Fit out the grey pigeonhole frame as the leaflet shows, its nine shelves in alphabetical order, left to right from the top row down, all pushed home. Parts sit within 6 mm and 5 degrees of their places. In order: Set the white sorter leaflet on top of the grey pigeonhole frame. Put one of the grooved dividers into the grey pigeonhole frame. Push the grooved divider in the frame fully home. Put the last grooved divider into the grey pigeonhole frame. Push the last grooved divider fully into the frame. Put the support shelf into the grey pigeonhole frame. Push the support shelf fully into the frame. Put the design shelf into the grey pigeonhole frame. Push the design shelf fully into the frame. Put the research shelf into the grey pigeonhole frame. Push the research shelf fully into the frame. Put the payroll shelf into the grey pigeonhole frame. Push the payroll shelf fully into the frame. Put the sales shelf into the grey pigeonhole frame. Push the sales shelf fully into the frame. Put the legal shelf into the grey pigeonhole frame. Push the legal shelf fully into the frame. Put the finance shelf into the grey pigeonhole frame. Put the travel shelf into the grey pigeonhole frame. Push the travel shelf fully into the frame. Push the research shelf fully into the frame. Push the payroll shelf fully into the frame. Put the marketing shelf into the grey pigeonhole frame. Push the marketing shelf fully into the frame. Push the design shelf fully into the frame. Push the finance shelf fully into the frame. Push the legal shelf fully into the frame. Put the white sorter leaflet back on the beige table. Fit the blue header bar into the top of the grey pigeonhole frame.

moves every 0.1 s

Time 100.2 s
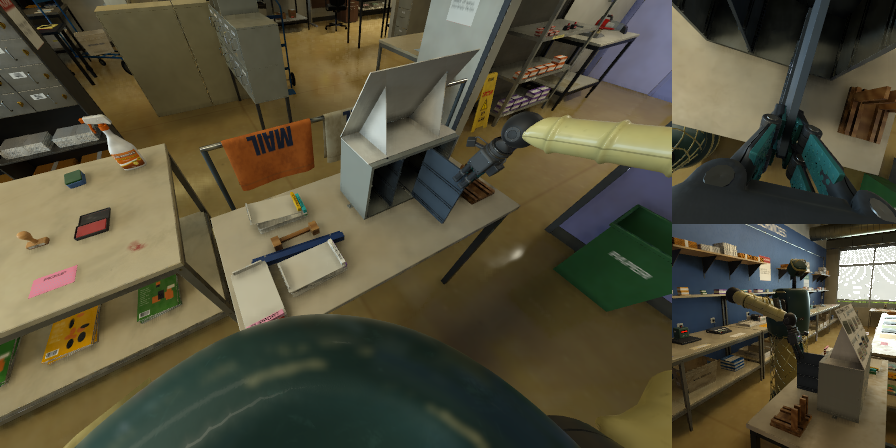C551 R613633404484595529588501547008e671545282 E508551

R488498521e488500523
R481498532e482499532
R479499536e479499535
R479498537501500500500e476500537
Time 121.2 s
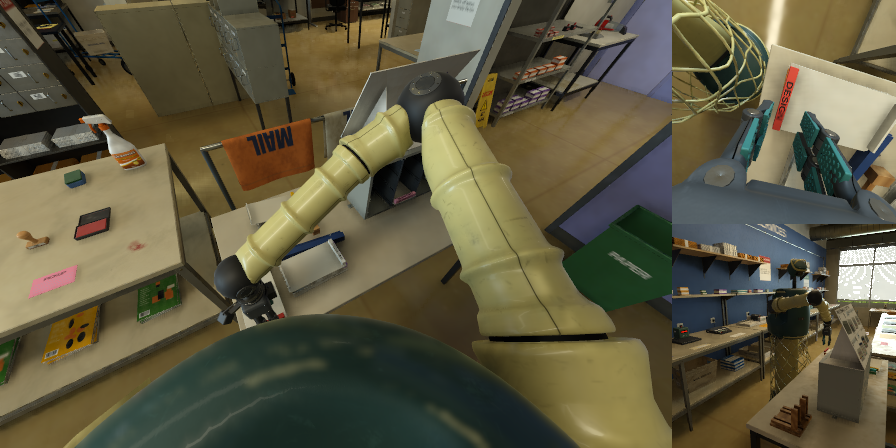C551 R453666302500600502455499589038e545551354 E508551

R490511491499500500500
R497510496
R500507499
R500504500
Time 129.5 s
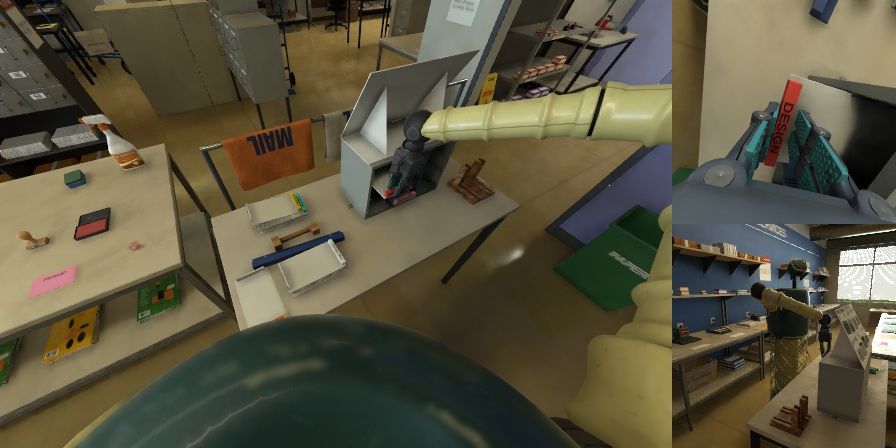C551 R558640402496600507453492588024e641538320 E508551

R498498505515500508500e522506482
R496498506516500509500
R496498507516500509500
R496497506516500509500
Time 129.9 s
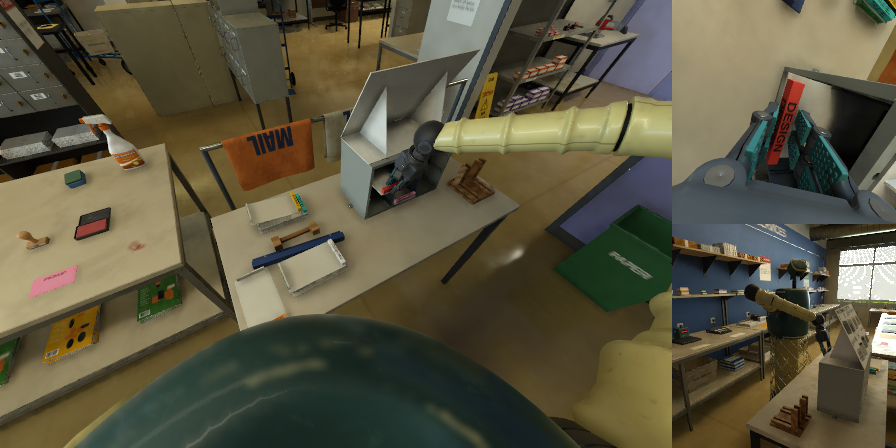C551 R557639405483593532456463582024e649540313 E508551

R496497506517500509500
R496498506517500509500
R496498506516500509500e519520485
R496498504513500508500
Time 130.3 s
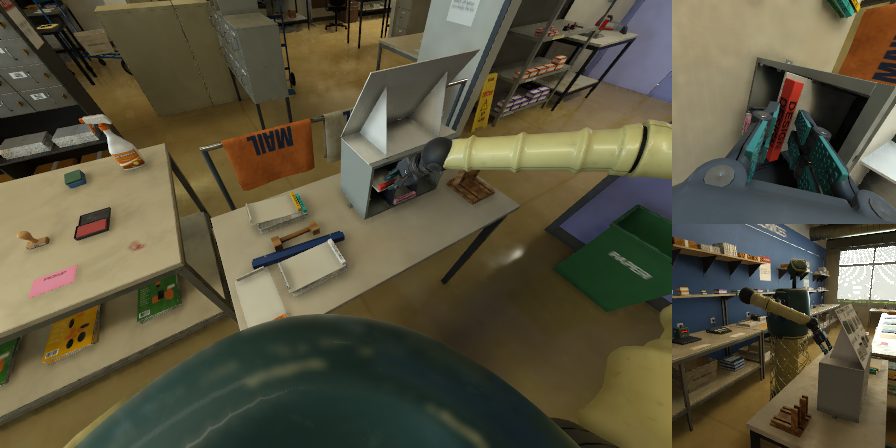C551 R555638408472580553462440571024e656545307 E508551

R497498503510500506500
R496498506507500504500
R495500508
hold
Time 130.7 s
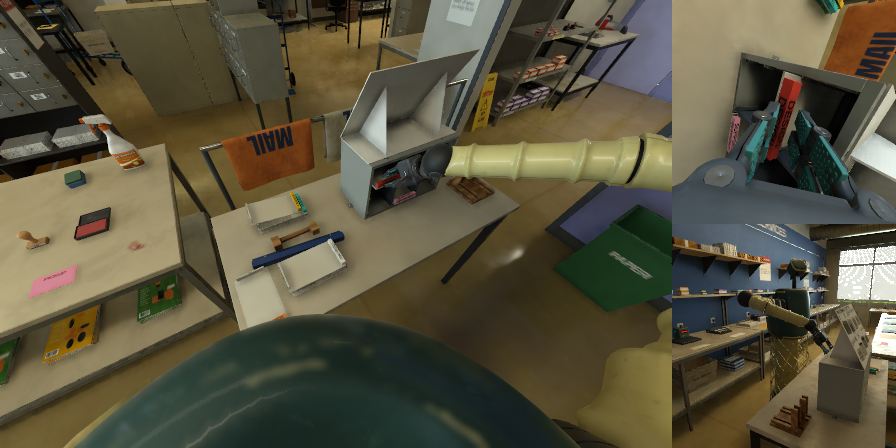C551 R553637411468574559465433565024e658550305 E508551

hold
R500500500
hold
R500498499
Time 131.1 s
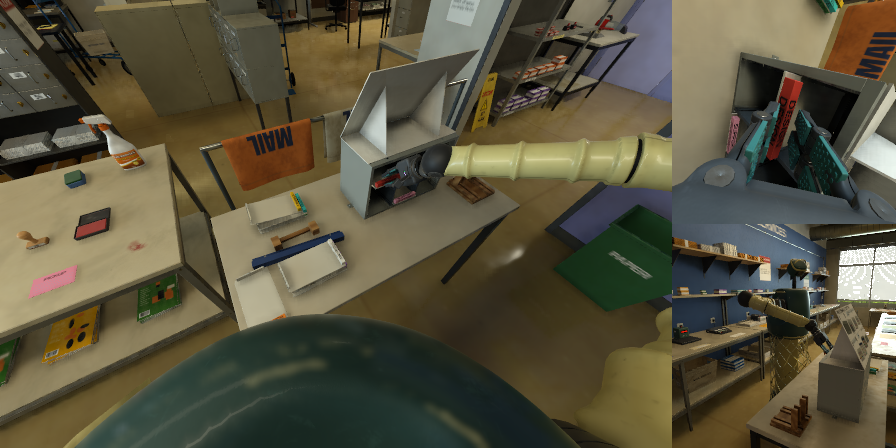C551 R553637411468574559465433565024e658551306 E508551

R503491493
R507484485500500500514
R511483477
R510486472
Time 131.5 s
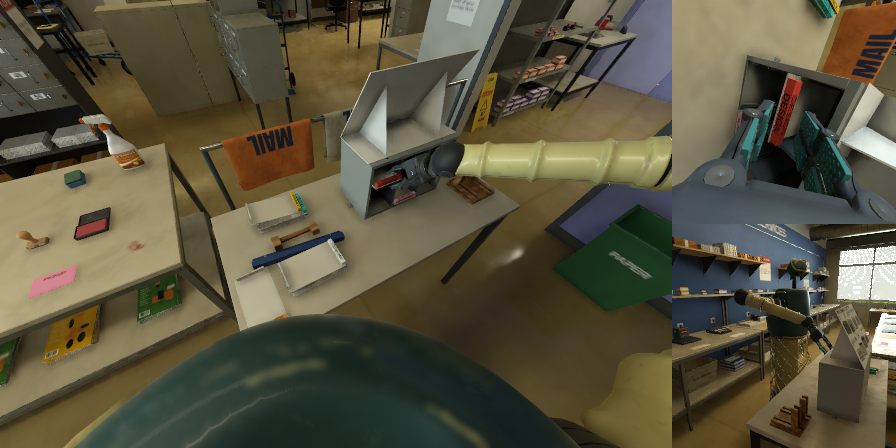C551 R557631403468574559466433565038e662548299 E508551

R499494468498500499500e510498484
R485502465495500497500e502498497
R473507463494500496500
R465510463493499496500
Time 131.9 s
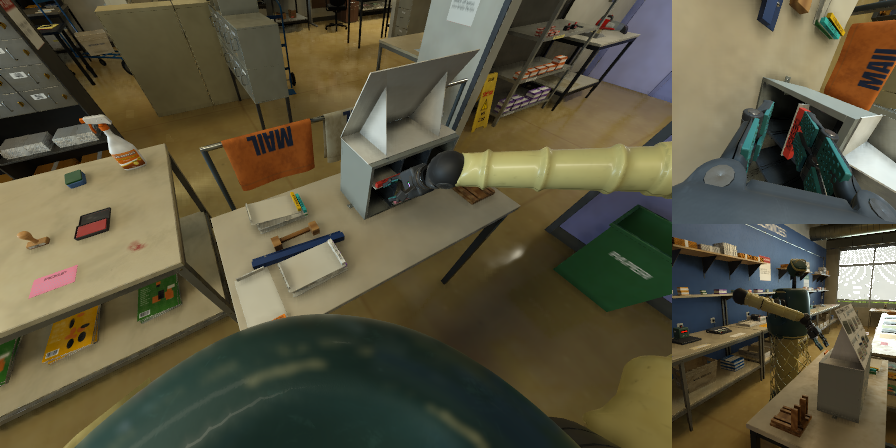C551 R550632388471579555463438570038e664547296 E508551

R462512463493499496500
R462513464493500496500e480497527
R462514465493500497500
R462514465493500497500
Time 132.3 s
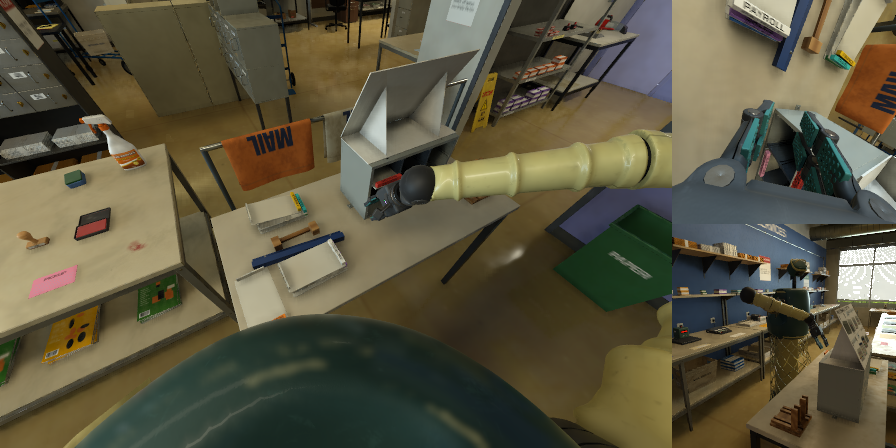C551 R535638374475585547460447575038e655545308 E508551

R461513465493500496500
R460513466493499496500e466497534
R461513466494499497500e464502533
R462513466494500497500e460502534
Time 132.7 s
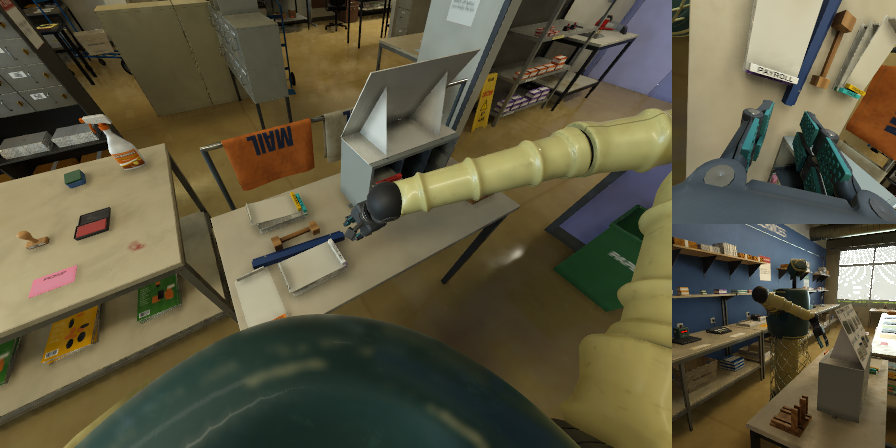C551 R516644357480590538457457580038e639543323 E508551

R462513467493500497500e455502534
R460514466493499497500e452504533
R460513466494499496500e451506531
R462513466494500496500e449508529
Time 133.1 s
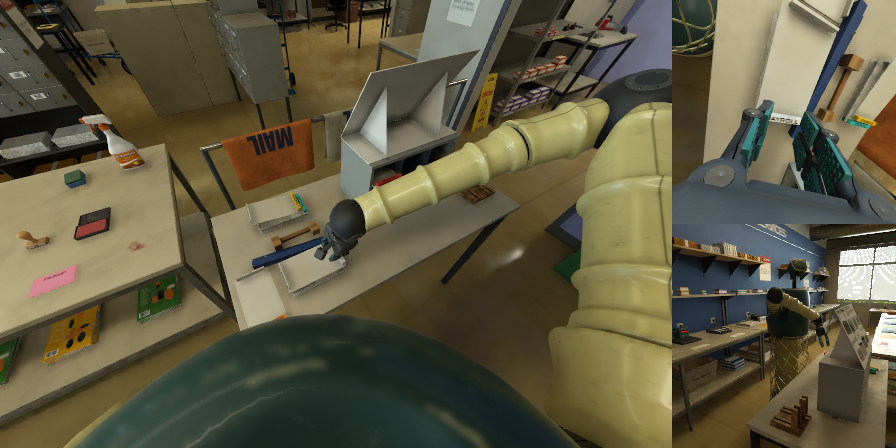C551 R499650342485595529455468583038e619545338 E508551

R462513466493500497500e449509527
R462513467493500497500e446510524
R461514466494500497500e445513522
R461514466494499497500e445515519
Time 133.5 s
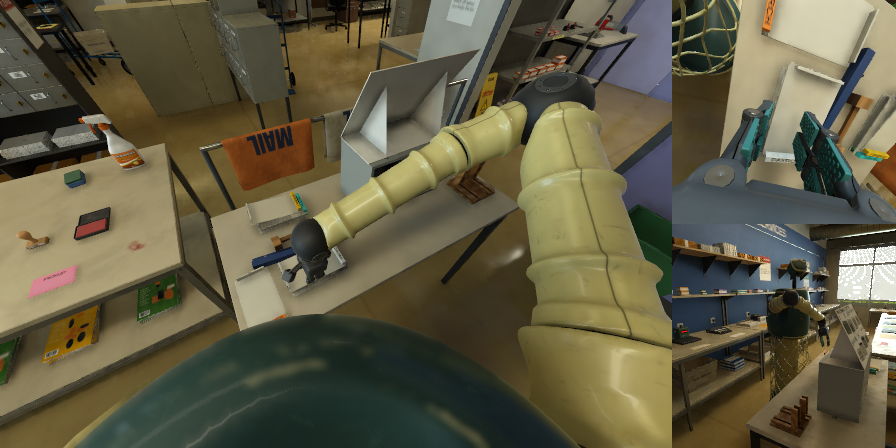C551 R481656327490598520454478586038e595550349 E508551

R462513466493499497500e446516516
R463514466493500497500e446519513
R462515467494500497500e446519511
R463516466493500496500e446521508
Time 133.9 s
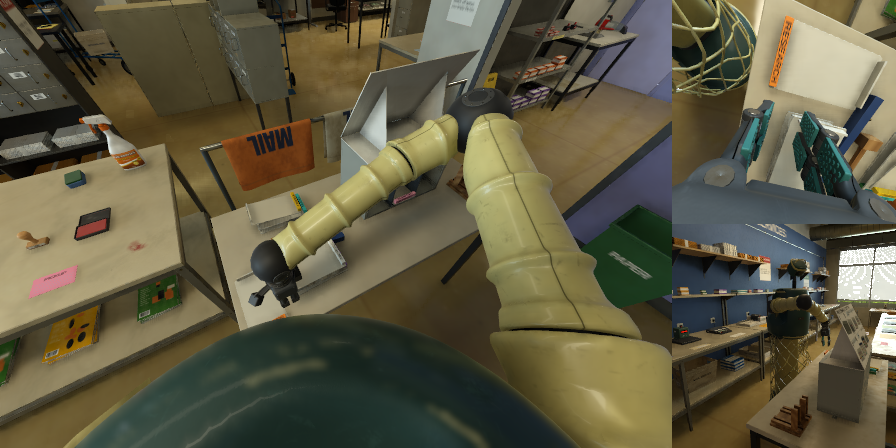C551 R465663312495599510452489587038e570558355 E508551

R464518467493500496500e448524505
R467520470494500497500e455525503
R476519477495500498500e467522501
R485517485497500499500e479519500
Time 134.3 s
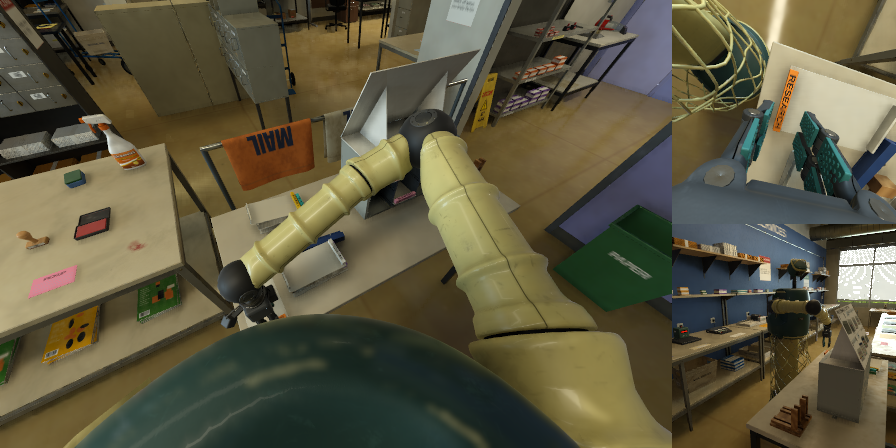C551 R453670301500600502452499588038e550568357 E508551

R492514493
R497510497
R499506499
R500504500
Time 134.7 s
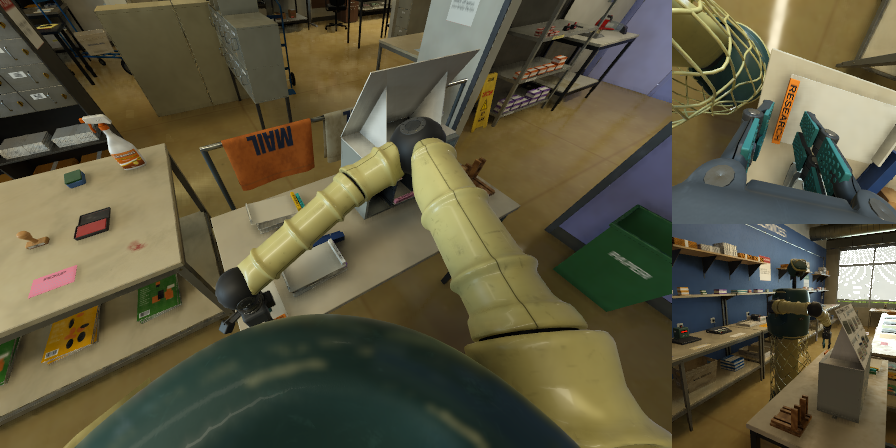C551 R451675299500600501452499588038e546571357 E508551

hold
R501501500
hold
R500500500
R500501500
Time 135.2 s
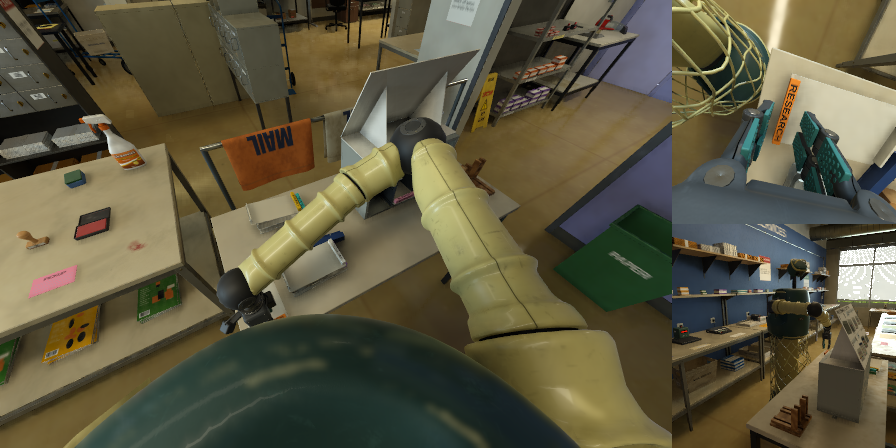C551 R451676299500600501452499588038e546572357 E508551

R500511501
R500520501499499500492e498515500
R499520500
R500516500500500500500
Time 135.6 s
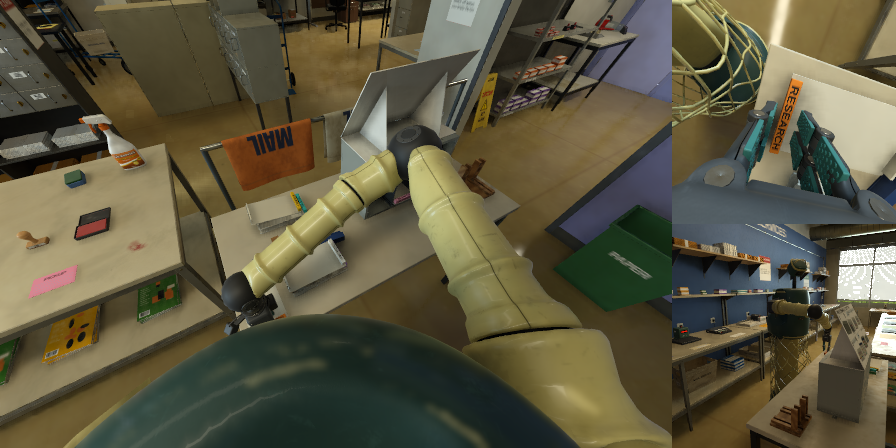C551 R451682300500600500451500587030e545576357 E508551

R500514500
R500513500e498511499
R500508500
hold
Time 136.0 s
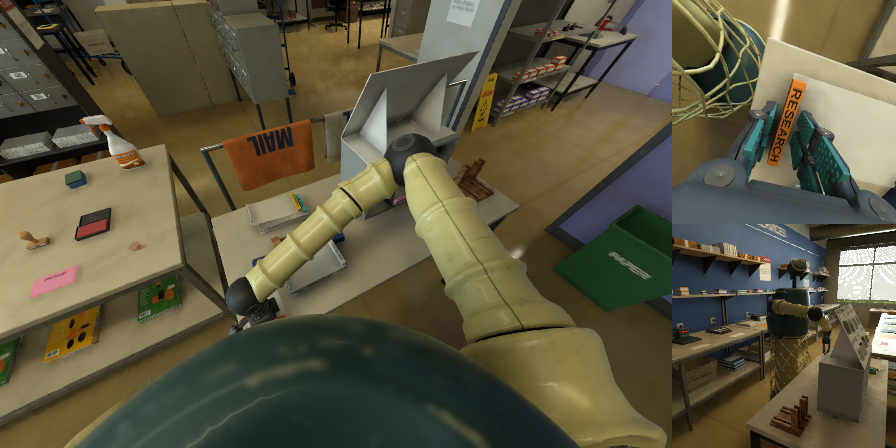C551 R451689300500600500452500588030e544581356 E508551

hold
R500501500500500500470
hold
hold
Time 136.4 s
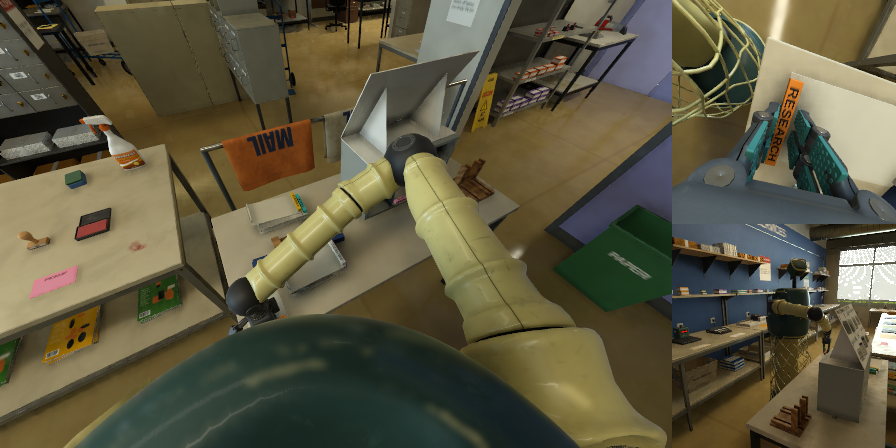C551 R451688300500600500452500588013e544580357 E508551

hold
hold
hold
R501488500
R504474502e508482502
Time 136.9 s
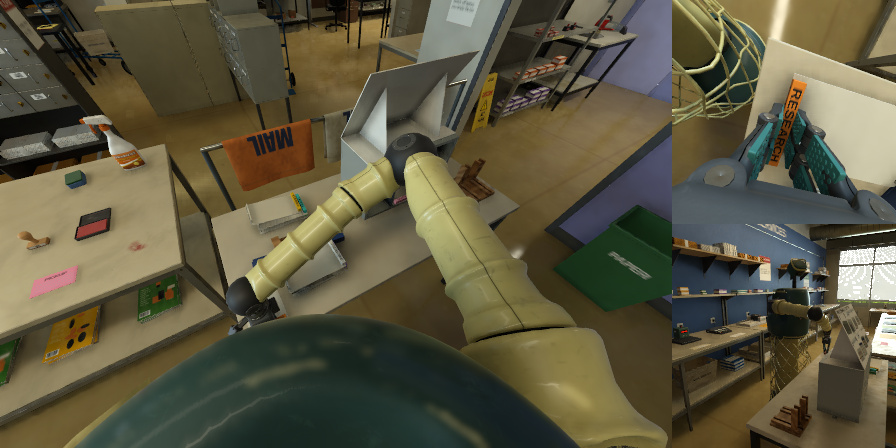C551 R451688300500600500452500588014e545579357 E508551

R514463506
R525458511e535468501
R534460514e547469500
R539466517e551470497
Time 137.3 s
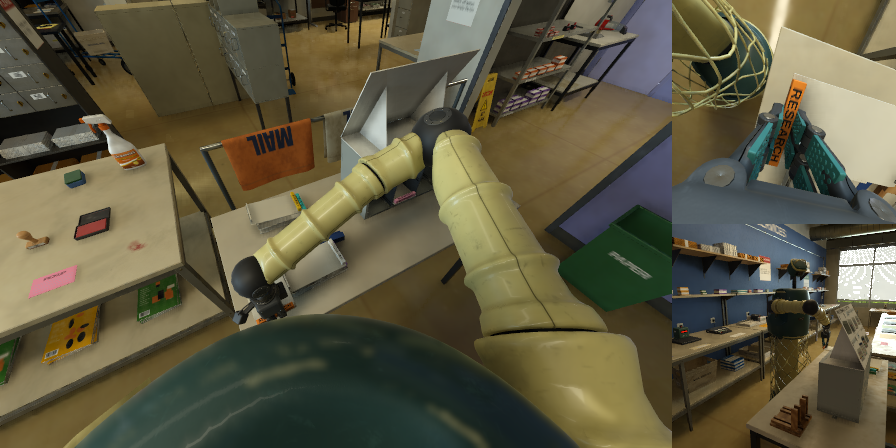C551 R461669304500600500452500588014e559565357 E508551

R541470519e554471494
R544473520e556474490
R546476521e559477487
R547480521e561480484
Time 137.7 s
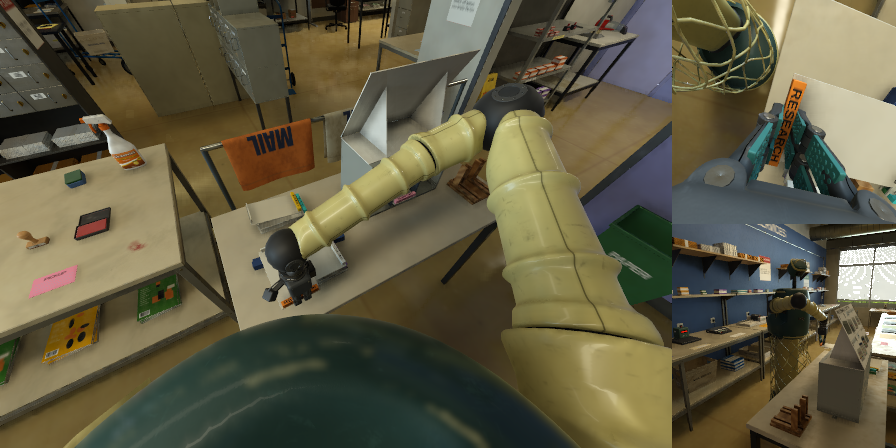C551 R480657313499600500452500588014e584554353 E508551

R547483522e559482480
R547485522e559484477
R548487523e559487474
R549488523501501499500e558490471
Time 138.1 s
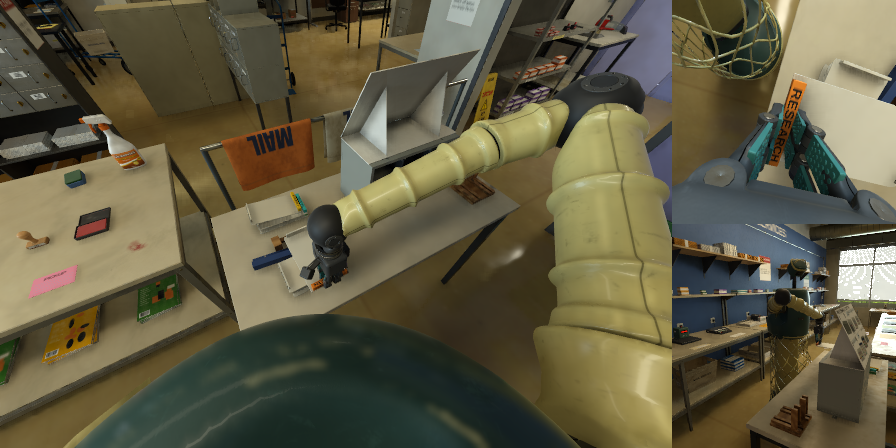C551 R501650322499600500452500588014e611548342 E508551

R549491523e555493469
R549492523e553494466
R549494524e551496464
R549495524e547499463
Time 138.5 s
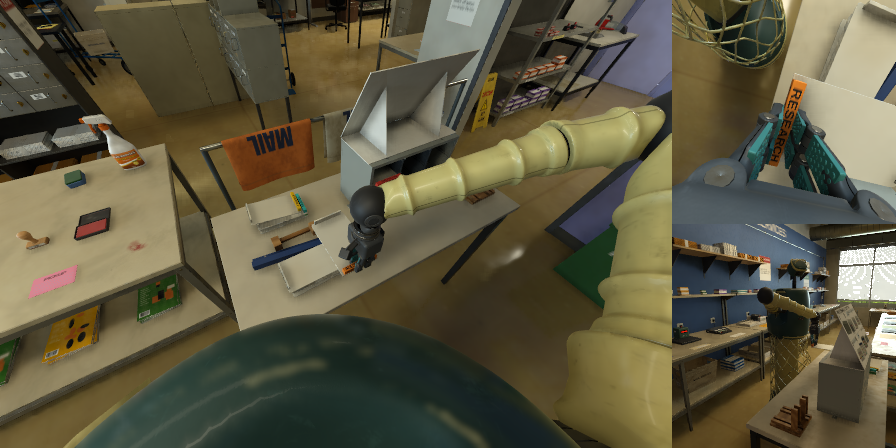C551 R523647332500600500452500588014e635545327 E508551

R549496524e543500463
R548498523e540502463
R548499524e536505464
R549500524e533505464
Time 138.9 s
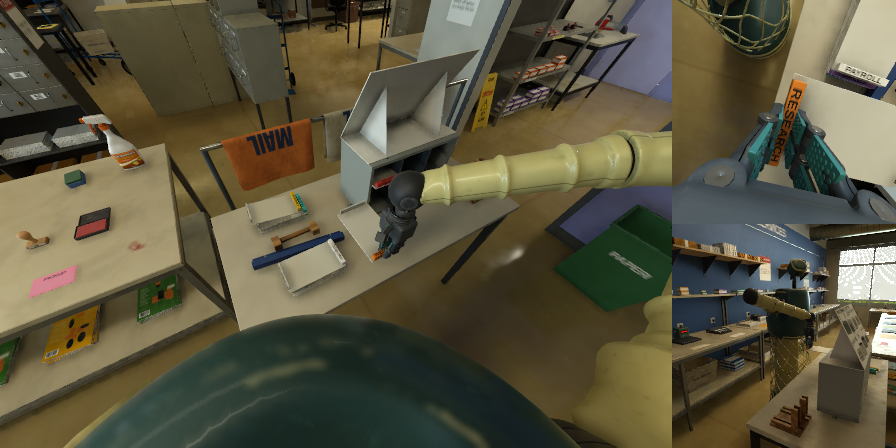C551 R542646341500600500452500588014e653547310 E508551

R549501524e530504465
R548502525e526507468
R548502525e523508470
R548504524e520508472
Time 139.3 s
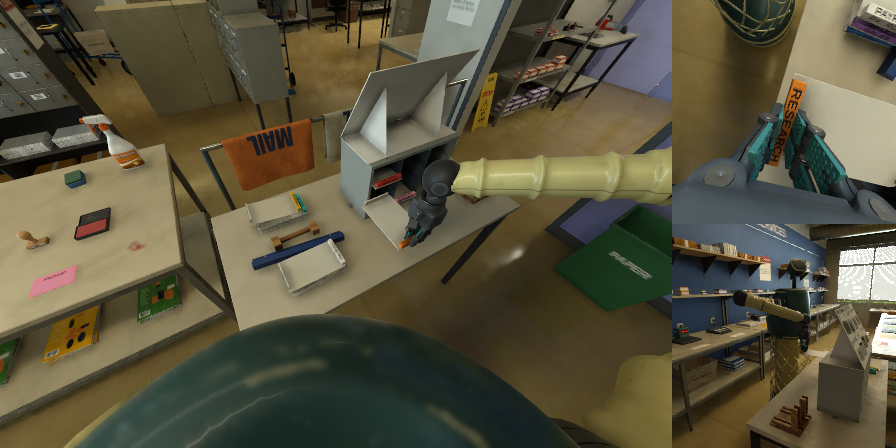C551 R564646352500600500452500588014e665550296 E508551

R548505524e517508475
R547505525e515509478
R547505526
R547507526
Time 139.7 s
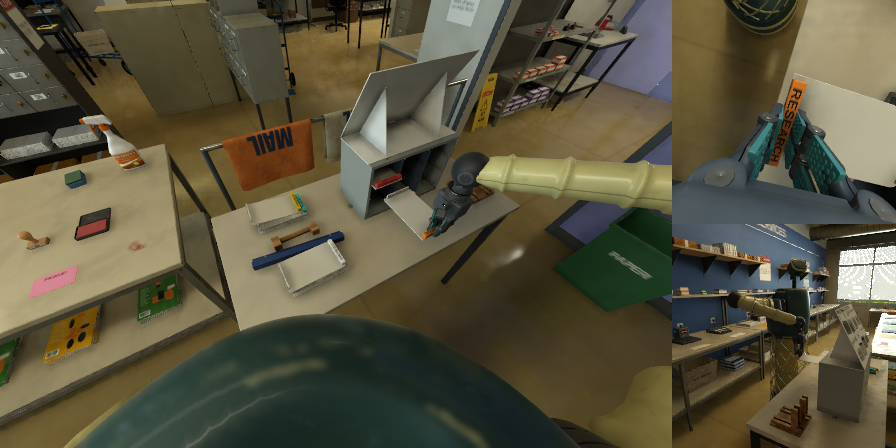C551 R588649364500600500452500588014e671554286 E508551

R547507526501501500500
R546508526e506509490
R546508526e504510494
R546509527e502508498
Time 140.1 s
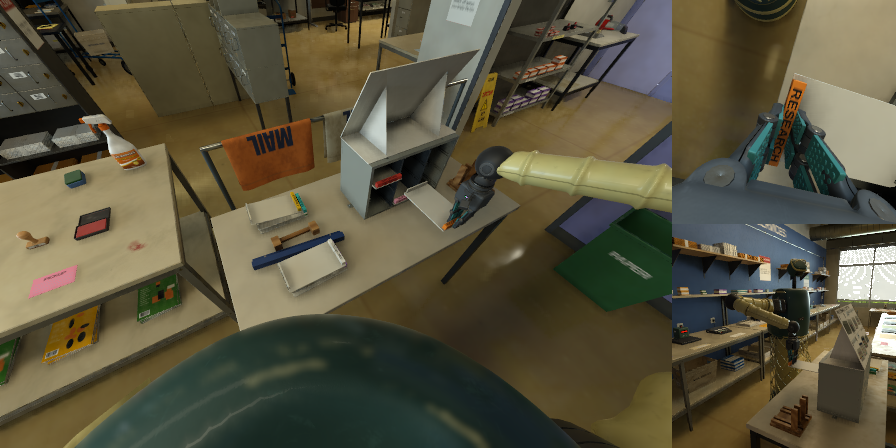C551 R609653376499600500453500588014e674557281 E508551

R545509529e501505500
R543510529e499506504
R540510530e496506510
R535509531e494506514
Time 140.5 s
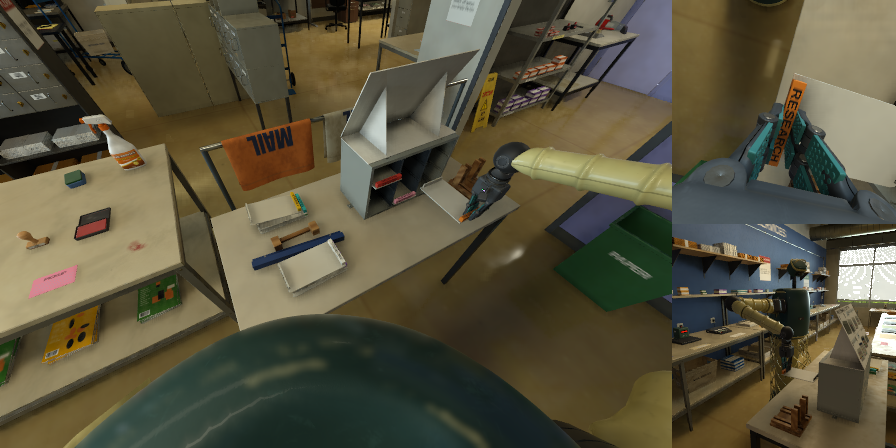C551 R627657386499600500453500588014e674560283 E508551

R521507529e492505517
R507503524e491504518
R498500518
R495499512
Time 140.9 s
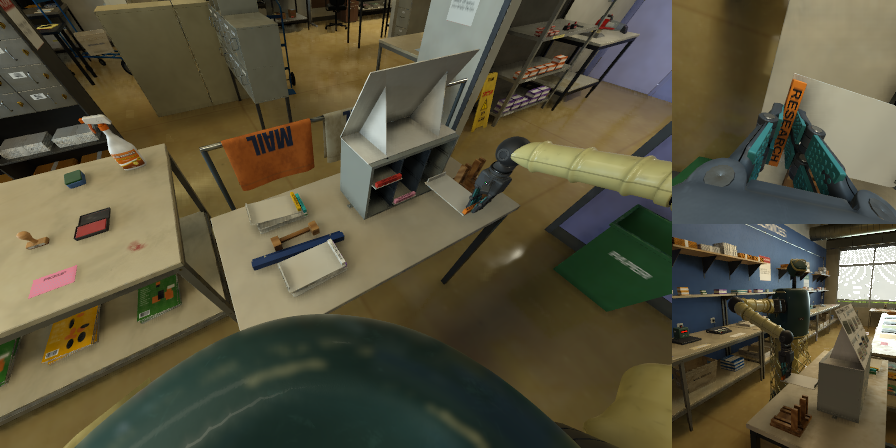C551 R636660398500600500453500588014e670561290 E508551

R494499507
R496499504
hold
hold
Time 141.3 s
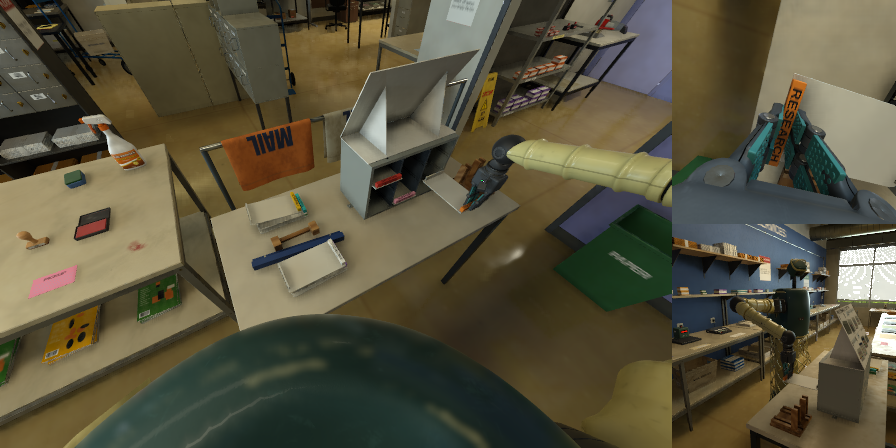C551 R634660401500600501453499588014e669561293 E508551

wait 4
R498498500
hold
hold
hold
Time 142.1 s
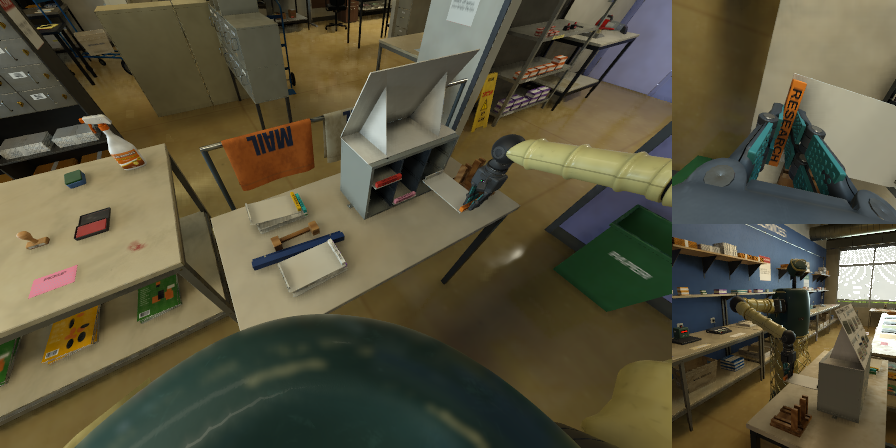C551 R634659401500600501453499588014e669561293 E508551

R498499503
R495500507
R494500509
R494499509
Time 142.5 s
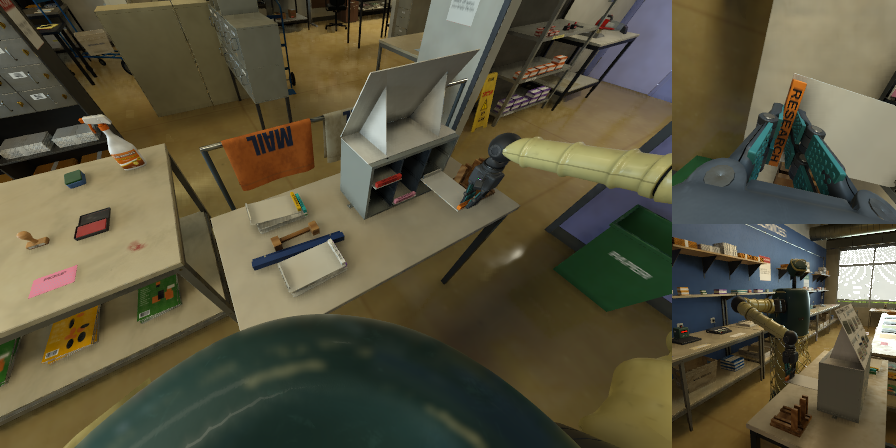C551 R632660404500600501453499588014e667561295 E508551

hold
R499499501
hold
R499499500
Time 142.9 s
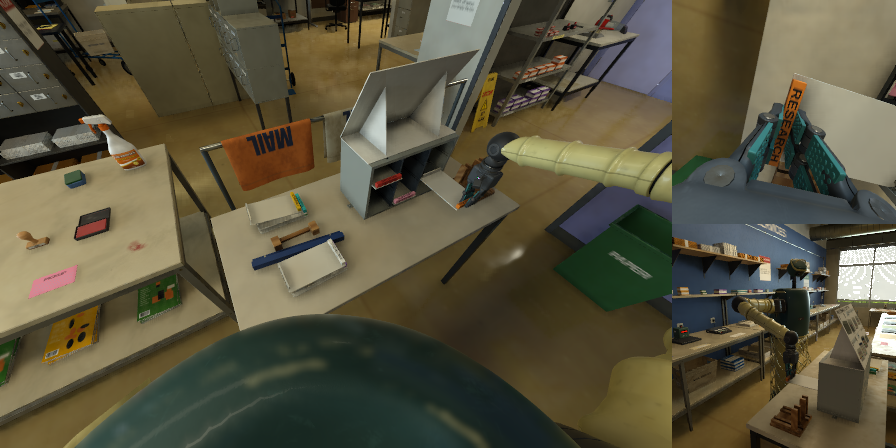C551 R632660405500600501453499588014e666561297 E508551

R498499502
R493499511
R487499521e487503520
R482499531e480504529
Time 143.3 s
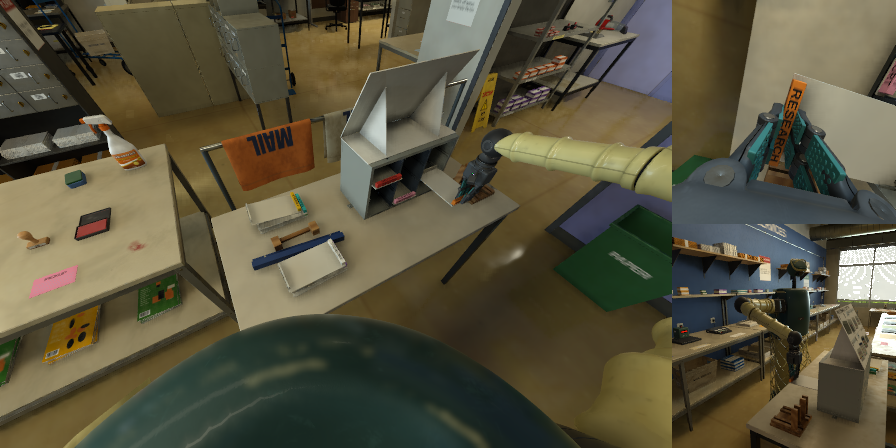C551 R628660412500600501453499588014e663561301 E508551

R479499536500500499510e476504531
R480499534
R483499530501500500500
R484499529
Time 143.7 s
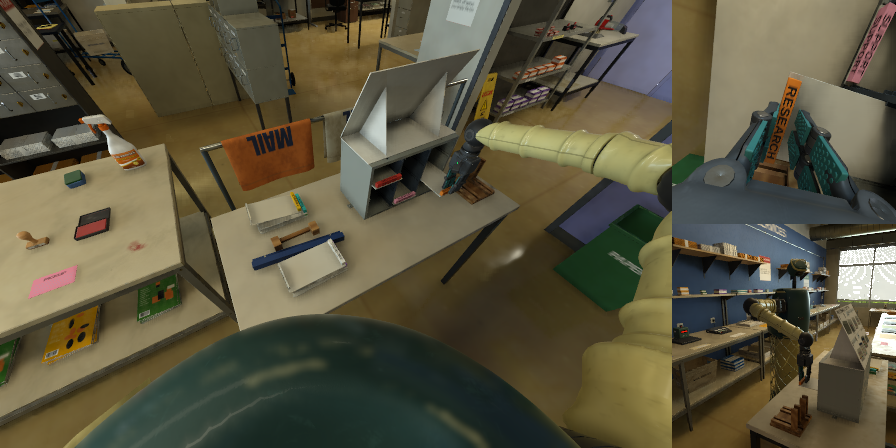C551 R621659425500600500453500588024e653563315 E508551

R485500526
R489500518504500502500
R493499510509500504500
R497497507513500506500e518506482
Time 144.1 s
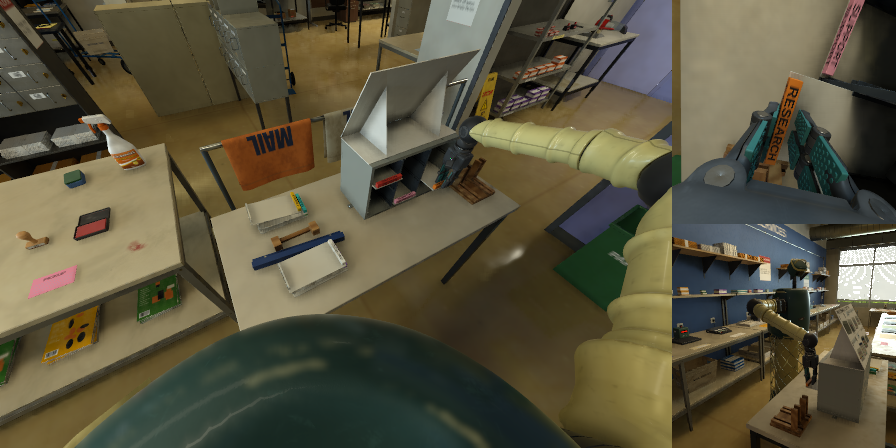C551 R616659434496600509453490588024e649564319 E508551

R496496508515500508500
R496497509516500509500
R494497509516500509500
R494497508516500509500
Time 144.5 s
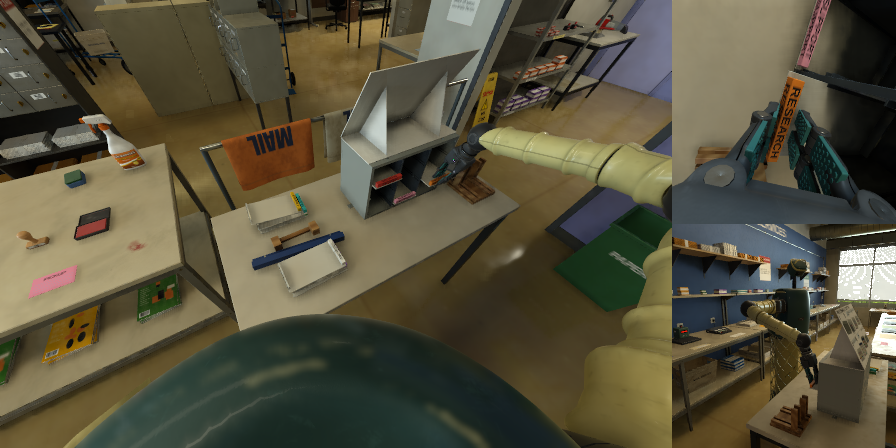C551 R614658438484594531456465583024e656567311 E508551

R495497508516500509500
R496497507514500508500
R496497506511500506500
R496498506507500503500e505509494
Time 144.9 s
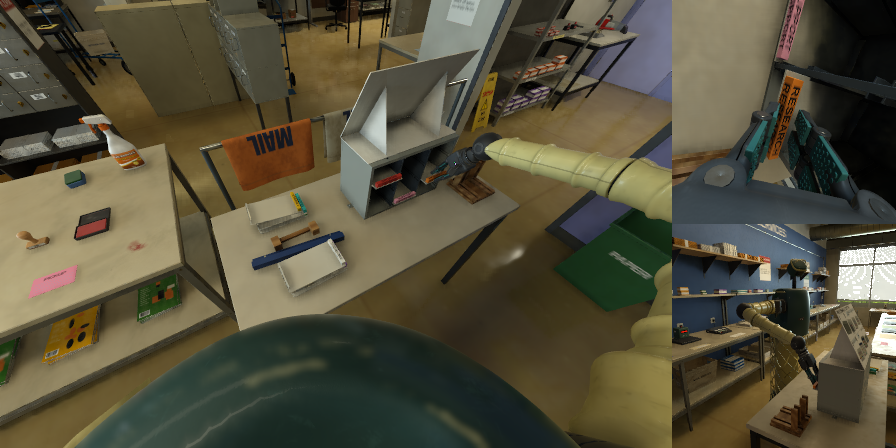C551 R613657441475584547460447575024e661571305 E508551

R494499507
R496499505501500501500
hold
hold
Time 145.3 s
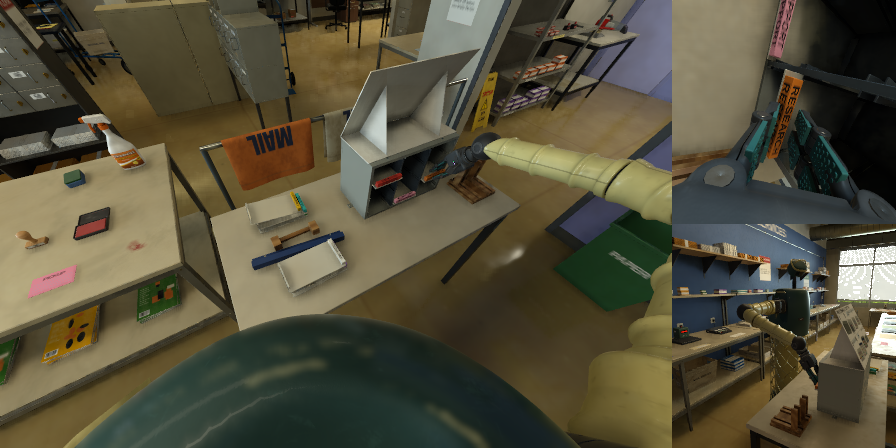C551 R612656443474583549461445574024e661573305 E508551

hold
R502491494
R505482488500500500514
R509479480
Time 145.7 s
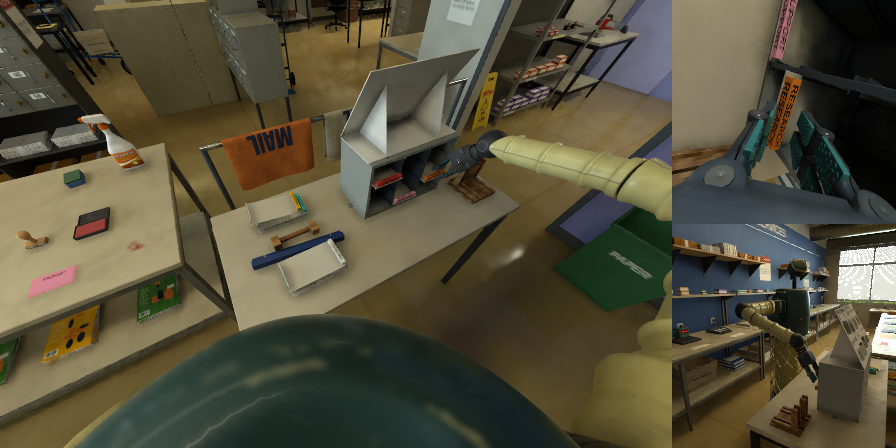C552 R613653440474583549461445574030e663570302 E508551

R509483474499499499500
R498488472498494499500e513495480
R484492471497489498500e509499486
R471497470495486497500e504498493
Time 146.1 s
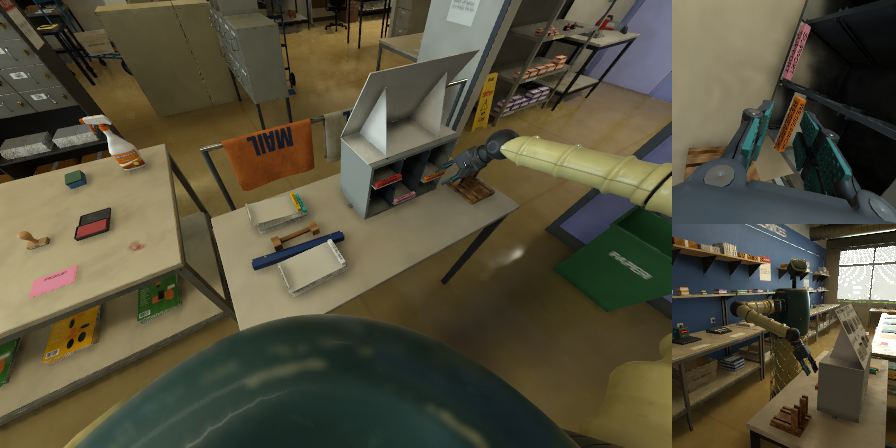C551 R610648427472585543452448571038e669568293 E508551

R463500469495484496500
R459501470495483496500
R457501470495482496500
R456502471495482496500e493497511
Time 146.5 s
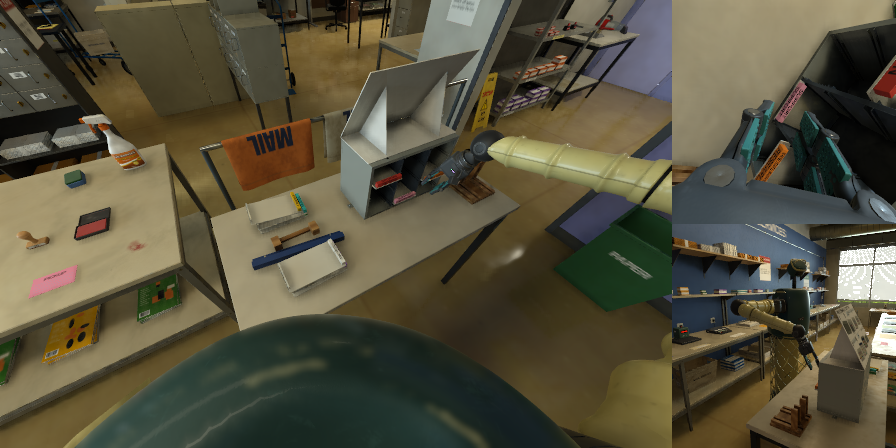C551 R593648413468590530432456559038e668565294 E508551

R455503472495483495500e491498514
R454503472496483495500e489496516
R454503472496483495500e487494518
R454503472496483494500e485493520
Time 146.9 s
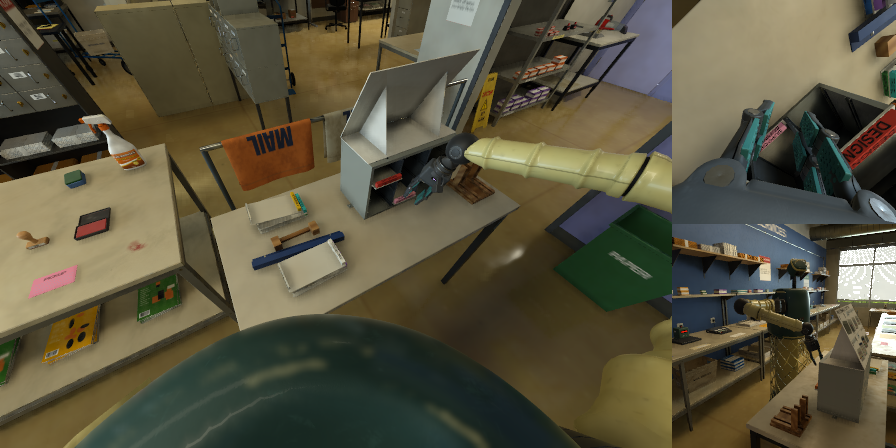C551 R573650401470594516416465542038e664564300 E508551

R454503473497483494500e484494521
R454503473497483495500e482493522
R454503473498483495500e479492524
R455503473498483494500e479494524
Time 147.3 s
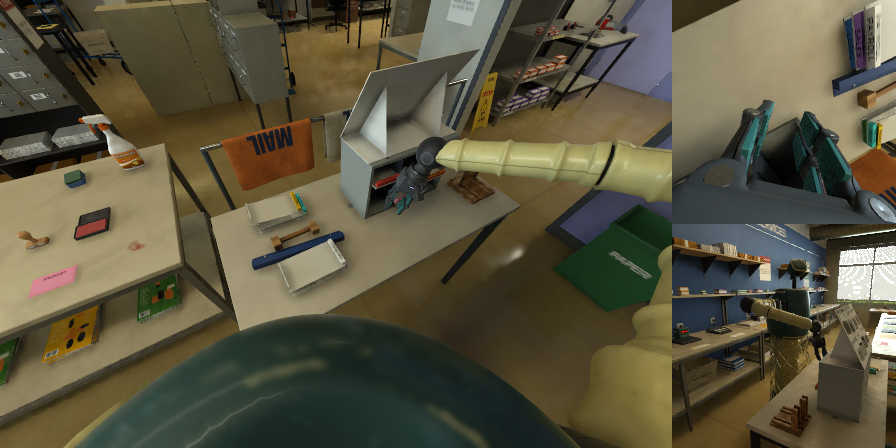C551 R555651391474596507406473522038e656560310 E508551

R456503473499483494500e475494526
R455503473499483494500e474493526
R455504473499483494500e471493527
R456504473500484494500e467494528
